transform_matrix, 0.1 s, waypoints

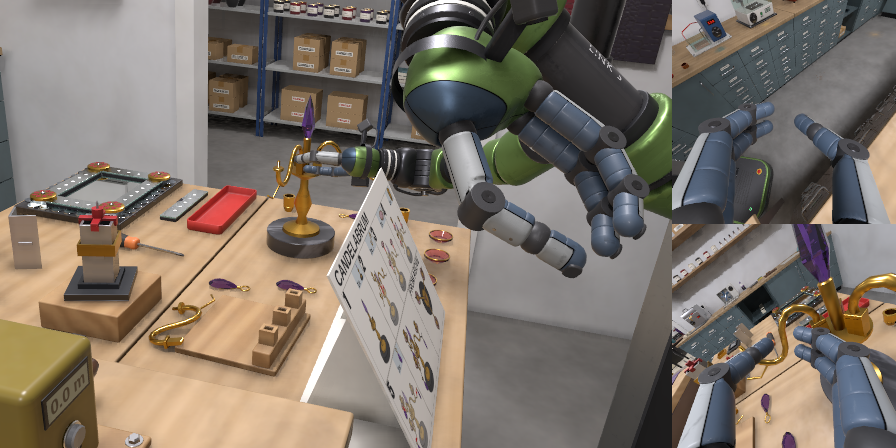R 277 -664 219, 61 -77 -19, -76 -50 -43, 22, tips 0 -20 145, 12 19 146, -12 19 147. L 514 189 468, -20 82 -54, 97 10 -21, 22, tips 0 20 146, 12 -19 147, -12 -19 147. Base. Camera 797 408 602, -45 -80 -39, -89 45 9
right matrix: -0.235 -0.755 0.612 0.277 -0.404 -0.497 -0.768 -0.664 0.884 -0.428 -0.188 0.219; gripper: 0.022; thumb: 0.000 -0.020 0.145; index: 0.012 0.019 0.146; middle: -0.012 0.019 0.147
left matrix: 0.118 0.972 -0.203 0.514 0.569 0.102 0.816 0.189 0.814 -0.212 -0.541 0.468; gripper: 0.022; thumb: 0.000 0.020 0.146; index: 0.012 -0.019 0.147; middle: -0.012 -0.019 0.147
base: 0.000 0.000 0.000

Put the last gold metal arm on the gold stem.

right matrix: -0.228 -0.759 0.610 0.267 -0.402 -0.497 -0.769 -0.651 0.887 -0.421 -0.192 0.222
left matrix: 0.123 0.971 -0.206 0.514 0.569 0.102 0.816 0.188 0.813 -0.217 -0.540 0.468
